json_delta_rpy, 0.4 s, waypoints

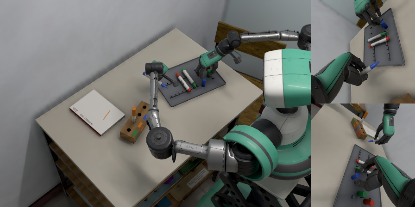R 492 -148 79, 1 2 -100, 50 87 2, 28, tips 15 25 124, 24 68 126, 6 69 125, -10 40 66, -21 39 59. L 620 58 104, 25 11 -96, -24 97 4, 10, tips 15 -34 124, 20 -59 126, 4 -59 125, -13 -60 120, -28 -55 109. Base. Camera -145 918 1486, 39 -44 -80, -72 -69 3

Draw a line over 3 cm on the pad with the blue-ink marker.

{"right": {"position": {"x": 0.8, "y": -0.1, "z": 0.3}, "grip": 0.30, "thumb": {"thumb_x": -0.2, "thumb_y": 0.0, "thumb_z": 0.0}, "index": {"index_x": 0.0, "index_y": -0.2, "index_z": 0.0}, "ring": {"ring_x": 0.0, "ring_y": -0.1, "ring_z": 0.0}, "little": {"little_x": -0.6, "little_y": 0.0, "little_z": 0.2}}, "left": {"position": {"x": 31.6, "y": 78.8, "z": 1.7}, "rotation": {"roll": 4.8, "pitch": -7.4, "yaw": 16.4}, "grip": 0.00, "thumb": {"thumb_x": 1.0, "thumb_y": -20.0, "thumb_z": -8.0}, "index": {"index_x": -0.5, "index_y": 14.1, "index_z": -5.1}, "middle": {"middle_x": 0.5, "middle_y": 6.9, "middle_z": -3.0}, "ring": {"ring_x": 0.0, "ring_y": 0.6, "ring_z": -0.2}, "little": {"little_x": 0.1, "little_y": 0.0, "little_z": 0.0}}, "base": {"forward": 0.1, "left": 0.2, "turn_left": 0.0}}
